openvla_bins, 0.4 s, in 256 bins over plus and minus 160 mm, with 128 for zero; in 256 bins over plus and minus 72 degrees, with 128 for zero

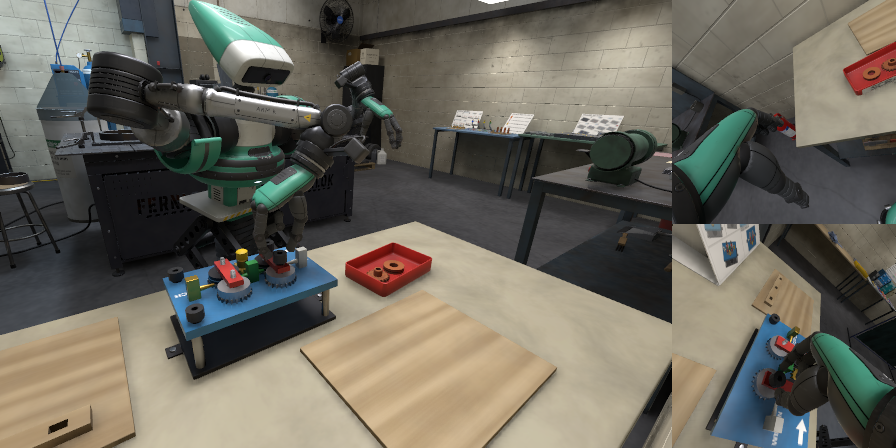R -92 41 539, -3 93 36, -87 15 -46, 15, tips 9 26 123, 16 68 125, 7 45 63, -10 43 56, -22 42 51. L 127 -249 1005, -2 93 36, -84 -21 49, 96, tips 15 12 123, 21 -106 124, 4 -106 125, -13 -107 122, -28 -104 102. Base. Camera 383, 3 -93 -36

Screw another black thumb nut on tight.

110 125 105 130 66 103 46 132 127 129 128 129 128 128 127 134 128 126 134 128 127 132 128 128 128 128 128 128 255 128 128 128 128 128 128 128 128 128 128 128 128 128 128 128 128 128 128
